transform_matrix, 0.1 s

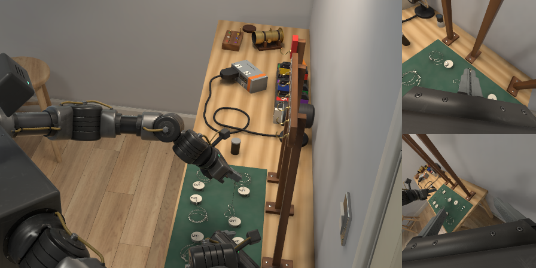R 502 -341 1014, 81 24 -54, 12 -96 -24, 110. L 781 12 873, 70 -21 -68, -29 -96 0, 2. Camera -297 -1083 2112, 53 62 -58, 79 -61 6
right matrix: 0.578 0.122 0.807 0.502 -0.124 -0.964 0.235 -0.341 0.807 -0.236 -0.542 1.014; gripper: 0.110
left matrix: 0.652 -0.290 0.700 0.781 -0.196 -0.957 -0.214 0.012 0.732 0.002 -0.681 0.873; gripper: 0.002

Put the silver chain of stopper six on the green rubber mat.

right matrix: 0.578 0.123 0.807 0.503 -0.124 -0.964 0.235 -0.340 0.807 -0.236 -0.542 1.000
left matrix: 0.652 -0.290 0.700 0.781 -0.196 -0.957 -0.214 0.012 0.732 0.003 -0.681 0.859; gripper: 0.000
